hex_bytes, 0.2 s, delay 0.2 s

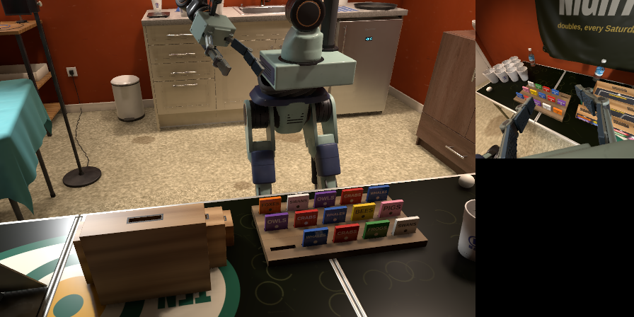R 7 234 844, 49 47 -74, -75 -22 -63, 97. Base. Camera 596, -1 50 87, 100 2 0

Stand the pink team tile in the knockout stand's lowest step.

87F8499EE7106E090D848800800800
